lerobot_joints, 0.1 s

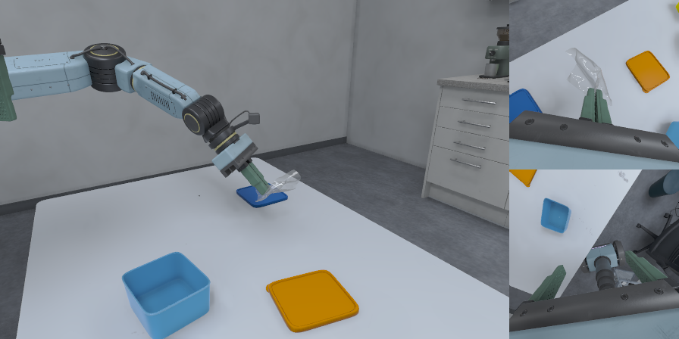R joints 120 10 -94 80 -61 97 -110, 421 0 358, 0 0 -100, 0 -100 0, 110. L joints 100 54 -121 76 81 -34 26, 639 423 120, 64 0 -77, -8 -99 -6, 2. Torso joints 205. Camera 815 -232 425, -27 89 -36, 96 28 -3
{"right_j1.pos": 120.5, "right_j2.pos": 10.5, "right_j3.pos": -93.8, "right_j4.pos": 80.0, "right_j5.pos": -60.7, "right_j6.pos": 96.9, "right_j7.pos": -109.6, "right_grip.pos": 100, "left_j1.pos": 100.3, "left_j2.pos": 54.0, "left_j3.pos": -120.7, "left_j4.pos": 76.1, "left_j5.pos": 80.8, "left_j6.pos": -33.5, "left_j7.pos": 26.4, "left_grip.pos": 2, "t1.pos": 205.1}

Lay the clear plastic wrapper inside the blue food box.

{"right_j1.pos": 120.5, "right_j2.pos": 10.5, "right_j3.pos": -93.8, "right_j4.pos": 80.1, "right_j5.pos": -60.7, "right_j6.pos": 96.9, "right_j7.pos": -109.6, "right_grip.pos": 100, "left_j1.pos": 100.2, "left_j2.pos": 54.8, "left_j3.pos": -117.9, "left_j4.pos": 81.6, "left_j5.pos": 88.2, "left_j6.pos": -36.3, "left_j7.pos": 9.9, "left_grip.pos": 5, "t1.pos": 205.1}
